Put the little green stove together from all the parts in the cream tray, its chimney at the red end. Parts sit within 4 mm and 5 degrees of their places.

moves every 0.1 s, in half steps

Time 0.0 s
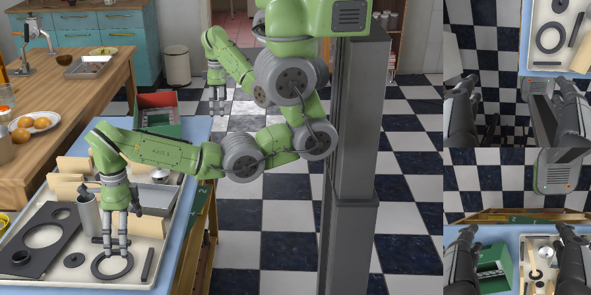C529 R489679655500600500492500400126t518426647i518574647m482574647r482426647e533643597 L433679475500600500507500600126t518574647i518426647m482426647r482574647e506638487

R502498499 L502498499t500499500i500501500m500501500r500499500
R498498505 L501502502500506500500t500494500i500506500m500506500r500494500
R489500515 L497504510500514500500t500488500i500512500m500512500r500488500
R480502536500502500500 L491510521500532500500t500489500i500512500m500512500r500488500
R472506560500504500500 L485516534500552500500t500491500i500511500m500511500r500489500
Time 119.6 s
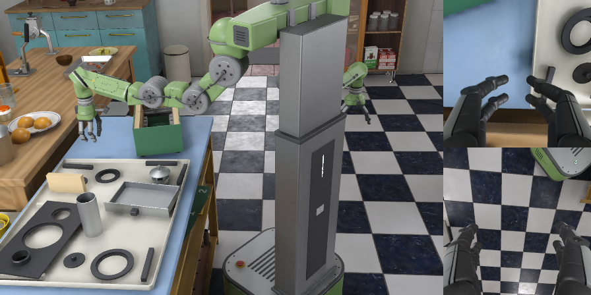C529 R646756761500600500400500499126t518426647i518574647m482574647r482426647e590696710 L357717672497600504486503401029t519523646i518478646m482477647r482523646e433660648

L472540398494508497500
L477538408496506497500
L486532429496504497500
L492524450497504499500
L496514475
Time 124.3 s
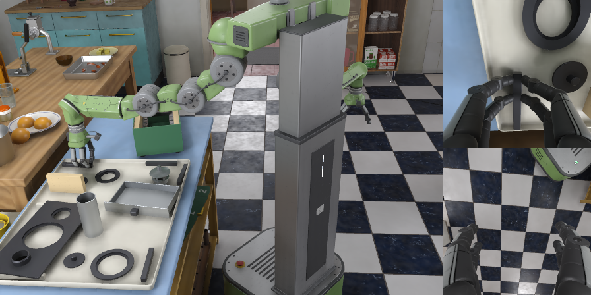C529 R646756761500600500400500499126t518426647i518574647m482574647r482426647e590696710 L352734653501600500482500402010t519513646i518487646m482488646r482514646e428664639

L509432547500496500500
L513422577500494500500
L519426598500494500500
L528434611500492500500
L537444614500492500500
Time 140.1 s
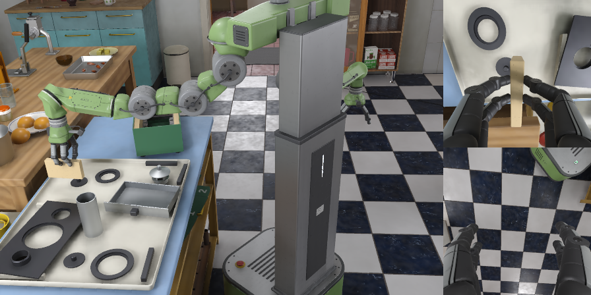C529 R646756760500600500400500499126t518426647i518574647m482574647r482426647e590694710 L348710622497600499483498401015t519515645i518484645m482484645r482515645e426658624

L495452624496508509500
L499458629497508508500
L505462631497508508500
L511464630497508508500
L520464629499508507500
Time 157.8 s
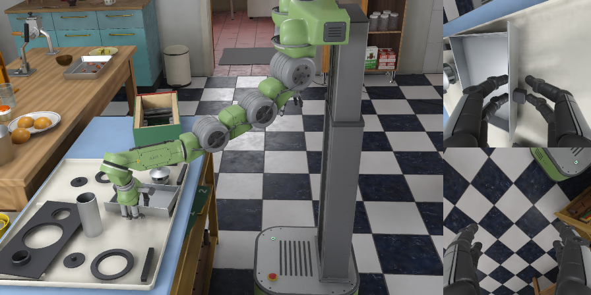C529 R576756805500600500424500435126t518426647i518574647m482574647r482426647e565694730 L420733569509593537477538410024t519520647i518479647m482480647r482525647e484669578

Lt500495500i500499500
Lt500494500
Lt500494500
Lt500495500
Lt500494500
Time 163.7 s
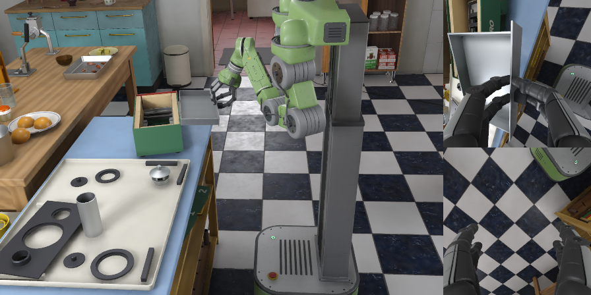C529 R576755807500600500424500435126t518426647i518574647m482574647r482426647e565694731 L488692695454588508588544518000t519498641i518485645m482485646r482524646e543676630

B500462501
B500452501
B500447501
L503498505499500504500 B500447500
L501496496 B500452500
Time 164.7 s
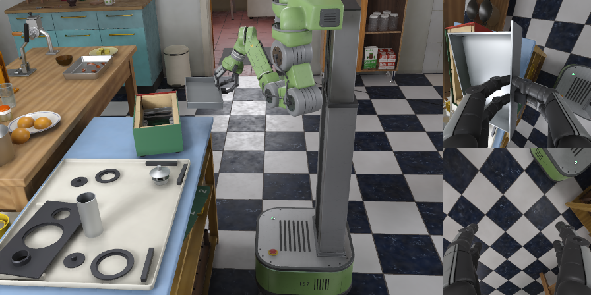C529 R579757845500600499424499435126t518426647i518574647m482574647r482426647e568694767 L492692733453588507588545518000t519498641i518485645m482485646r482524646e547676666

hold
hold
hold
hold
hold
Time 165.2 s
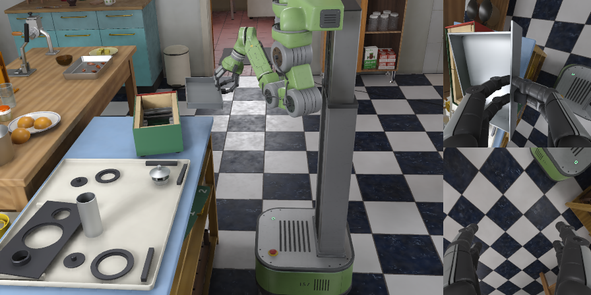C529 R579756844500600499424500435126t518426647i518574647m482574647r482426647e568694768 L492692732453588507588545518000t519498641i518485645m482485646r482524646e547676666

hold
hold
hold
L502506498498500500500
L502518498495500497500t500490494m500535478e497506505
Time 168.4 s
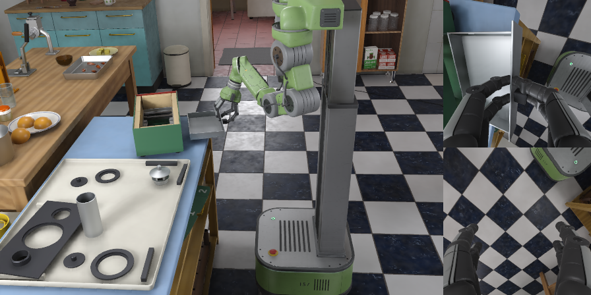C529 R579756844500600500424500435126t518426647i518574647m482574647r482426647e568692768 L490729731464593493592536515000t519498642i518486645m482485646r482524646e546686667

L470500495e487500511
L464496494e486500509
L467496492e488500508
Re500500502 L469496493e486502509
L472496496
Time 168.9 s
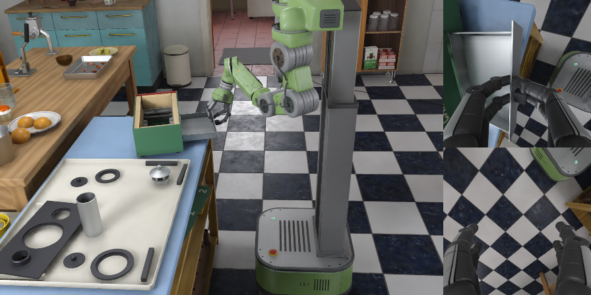C529 R579756844500600500424500435126t518426647i518574647m482574647r482426647e568693768 L482729730465593493592536515000t519498642i518486645m482485646r482524646e542686669

L480498496
L490496498
hold
hold
L502496498500498502500
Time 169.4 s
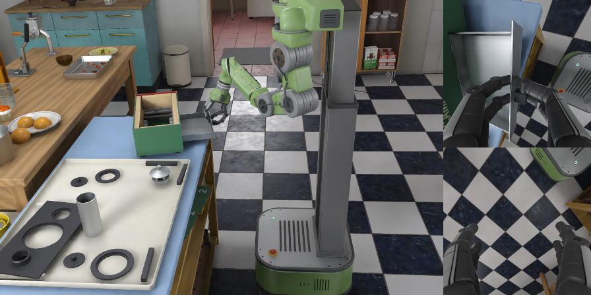C529 R579756844500600499424500435126t518426647i518574647m482574647r482426647e568693768 L479729730465593493592536515000t519498642i518486645m482485646r482524646e541686670

hold
hold
L491496496
L477496495t500490495r500460479
L457498492
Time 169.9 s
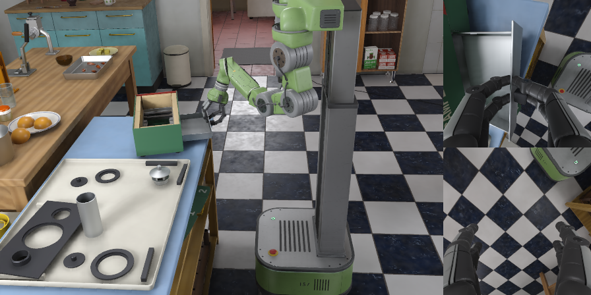C529 R579756844500600499424500435126t518426647i518574647m482574647r482426647e568693768 L476729729465593493592536515000t519498642i518486645m482485646r482524646e540686670

L441498491
L431498488
L433498489
L445498490
L457498492
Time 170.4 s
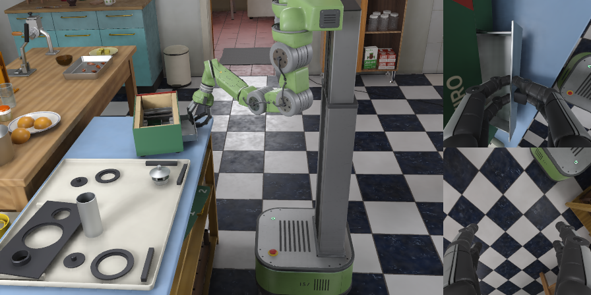C529 R579756844500600499424500435126t518426647i518574647m482574647r482426647e568693768 L460730727465593492592536515000t519498642i518486645m482485646r482524646e532685674

L475498494
L488498497
hold
hold
hold
L502498498500500500500t500495497i500517493m500520491r500478492
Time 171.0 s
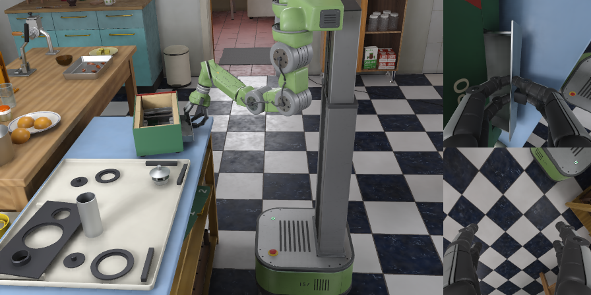C529 R579756844500600499424500435126t518426647i518574647m482574647r482426647e568693768 L457730727465593493592536515000t519498642i518486645m482485646r482524646e530685675

Lt500499500i500501500m500501500r500499500
Lt500501500i500499500m500499500r500501500
Lt500502500i500499500m500499500r500501500
Lt500503500i500499499m500499499r500501500
Lt500503500i500499499m500498499r500502500
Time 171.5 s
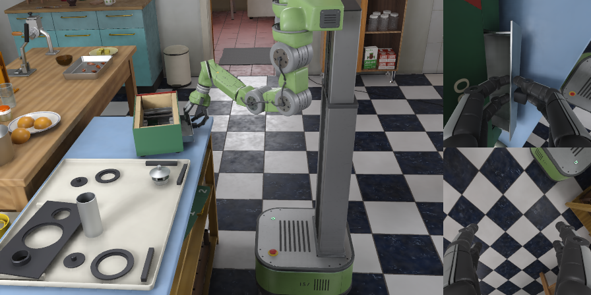C529 R579756844500600499424500435126t518426647i518574647m482574647r482426647e568693768 L457730727465593493592536515002t519501642i518482646m482482646r482527646e530685675

Lt500516503i500491500m500491500r500509500
Lt500522504i500486501m500487501r500514500
Lt500521503i500489501m500491500r500509500
Li500495501m500497500r500503500
Lt500506500i500501500m500501500r500497500
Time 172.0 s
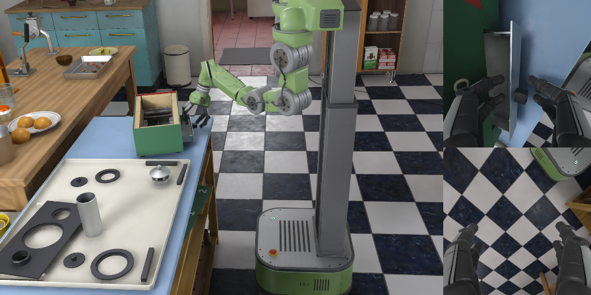C529 R579756844500600499424500435126t518426647i518574647m482574647r482426647e568693768 L457730727465593493592536515038t519525646i518471646m482471646r482538647e530685675

Lr500495500
Li500502500r500495500
Lt500501501r500495500
Lr500495500
Lr500495500
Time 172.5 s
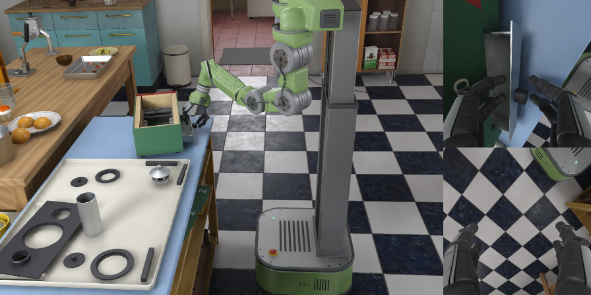C529 R579756844500600499424500435126t518426647i518574647m482574647r482426647e568693768 L457730727465593493592536515038t519527647i518473646m482473647r482531647e530685675

L500494498r500496500
L502486498r500497500
L507474497
L511464498
L508460500
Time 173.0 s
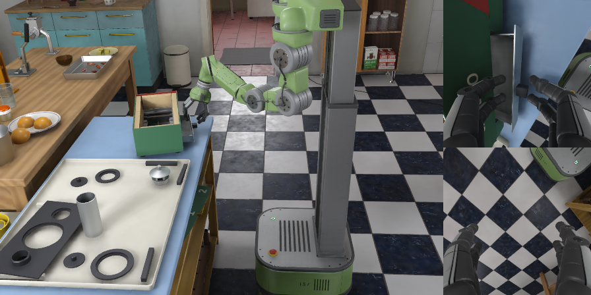C529 R579756844500600499424500435126t518426647i518574647m482574647r482426647e568693768 L458724727464593493592536515038t519527647i518473646m482473647r482527647e530683675

L508464500
L506474499
L504484499
hold
hold
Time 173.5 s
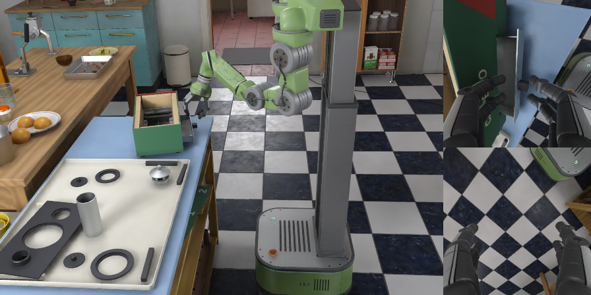C529 R579756844500600499424500435126t518426647i518574647m482574647r482426647e568693768 L459720727465593493592536515038t519527647i518473646m482473647r482527647e530681675

hold
L509502498501502504500t500494500i500505500m500506500r500494500
L519504498500502510500t500488500i500511500m500511500r500489500
L537510500498502518500t500494500i500506500m500506500r500494500
L551516503496504526500t500492497i500511497m500512497r500489497
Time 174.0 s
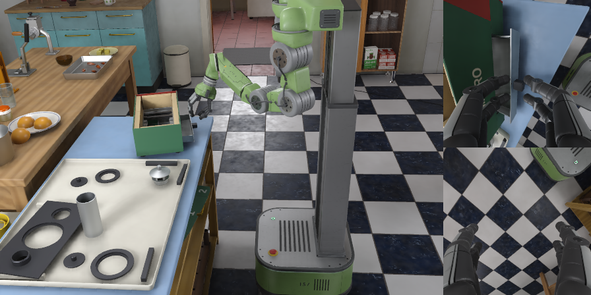C529 R579756844500600499424500435126t518426647i518574647m482574647r482426647e568693768 L463721727456590493589544514022t519518647i518480646m482480647r482519647e534684673

L552528504498504528500t500497500i500502500m500502500r500498500
L545540502498504526500t500497499i500503499m500503499r500497499
L525548499498502516500t500489496i500514494m500514494r500485494
L505552497t500500501i500500501m500500501r500500501
L484540496t500498499i500503499m500504499r500497499
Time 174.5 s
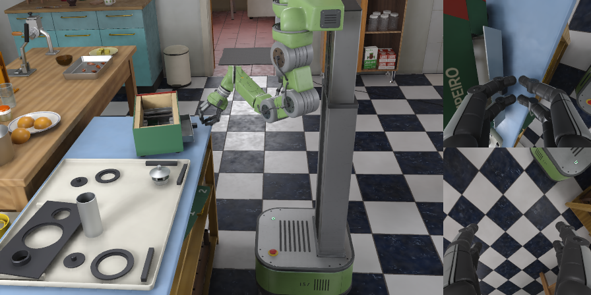C529 R579756844500600500424500435126t518426647i518574647m482574647r482426647e568693768 L470732728443582492581557511006t519511645i518489644m482490644r482510644e544692667

L469524493t500493498i500510497m500510497r500490497
L457506492t500503501i500497502m500497502r500504502
L453500491m500494503
L457498492r500508503
L464500494m500493502
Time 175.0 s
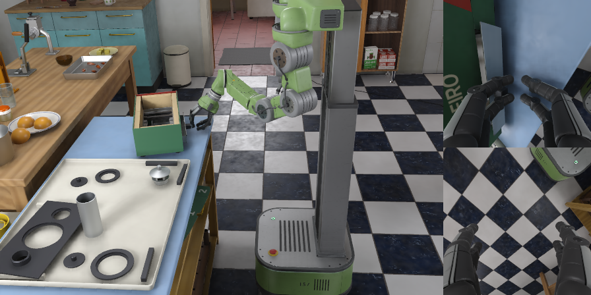C529 R579756844500600500424500435126t518426647i518574647m482574647r482426647e568693768 L459734726444582492581557511013t519515646i518486646m482487646r482514646e540692669

L474498496m500496501
L480498496
L487500495
Lm500497501
L504496499
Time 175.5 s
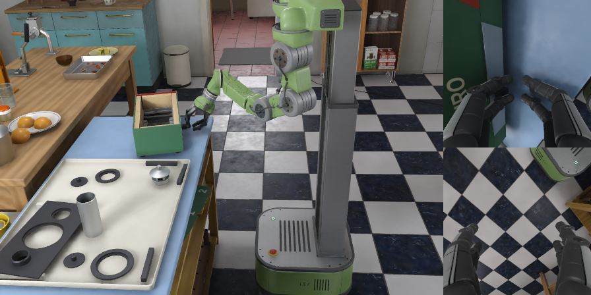C529 R579756844500600499424500435126t518426647i518574647m482574647r482426647e568693768 L456734726443582492581557511014t519515646i518485646m482487646r482515647e537691670

L515494499m500495502
L524490501m500496501
L531490501m500500499
L524490503m500502499
L514494501
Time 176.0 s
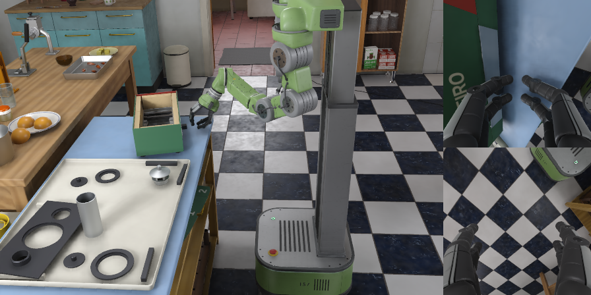C529 R579756844500600499424500435126t518426647i518574647m482574647r482426647e568693768 L461732727443582492581557511014t519515646i518485646m482484646r482515647e540691669

hold
hold
hold
hold
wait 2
L500486498t500506500i500494500m500494500r500506500
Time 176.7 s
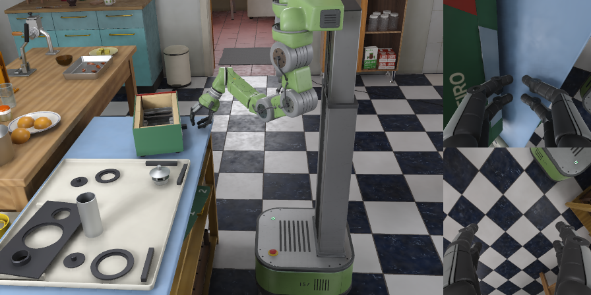C529 R579756844500600499424500435126t518426647i518574647m482574647r482426647e568693768 L461732727443582492581557511014t519515646i518485646m482485646r482515647e540691669

L500468498t500509500i500491500m500491500r500509500
L500440498
L501416496
Re500498500 L492394488498500498500e484470517
L481386475495498495500
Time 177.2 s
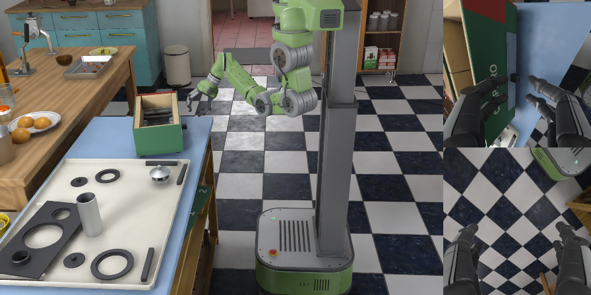C529 R579756844500600500424500435126t518426647i518574647m482574647r482426647e568693768 L460712726444582492582557510031t519524646i518477647m482476646r482524647e538686671

L463392455492496492500
L450410433491494488500
L438438412489494485500
L435464399488494483500
L437486391488494481500
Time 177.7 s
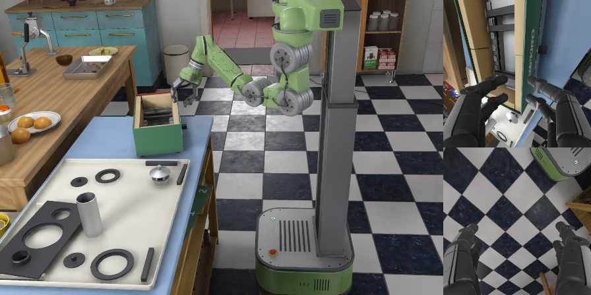C529 R579756844500600499424500435126t518426647i518574647m482574647r482426647e568693768 L446695705455588482588547510031t519524646i518476647m482476646r482524647e528675672

L441496388490494479500
L449502384492494480500
Re500498502 L453500381494494480500e454484469
L460500378495494478500e454484467
L467502376497494479500
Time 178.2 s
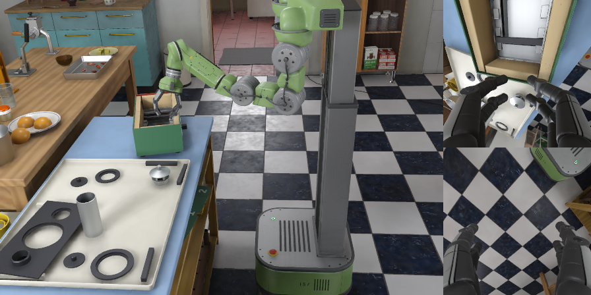C529 R579756844500600499424500435126t518426647i518574647m482574647r482426647e568692768 L434696675474593475595529512031t519524646i518476647m482476646r482524647e516670665

L473504375499494479500
L479508376502496482500
L487514378502496482500
L494522382504496482500
L499530385505496485500
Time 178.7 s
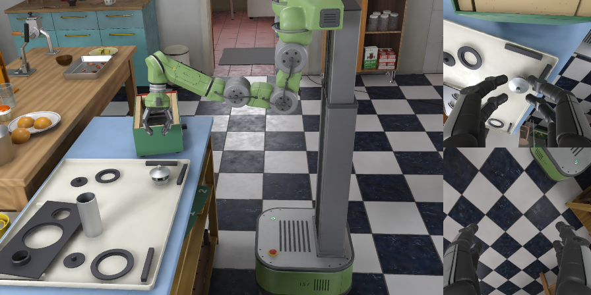C529 R579756844500600499424500435126t518426647i518574647m482574647r482426647e568692768 L430700644492597477598512516031t519524646i518476647m482476646r482524647e508665653

L502536390505498485500
L506544401505498487500
L510544410505498489500
L510540428504498493500
L509530451503498495500
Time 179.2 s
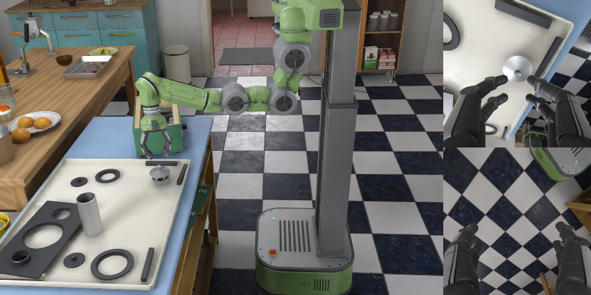C529 R579756844500600500424500435126t518426647i518574647m482574647r482426647e568692768 L431710623502598482598501518031t519524646i518476647m482476646r482524647e504668642

L506518473
L503508488
L503502497500500500500
hold
hold
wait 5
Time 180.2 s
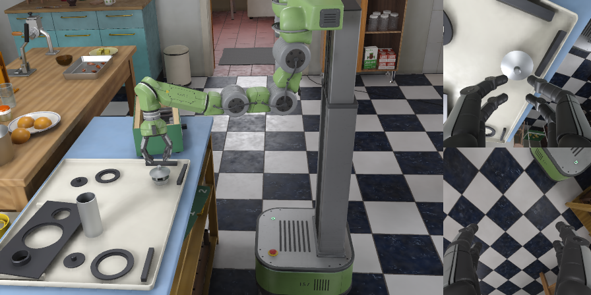C529 R579756844500600500424500435126t518426647i518574647m482574647r482426647e568692768 L432713619504598482598500519031t519524646i518476647m482476646r482524647e504669640

L500506498
L500516498
L501530496502500500500
L503538495
L503536495
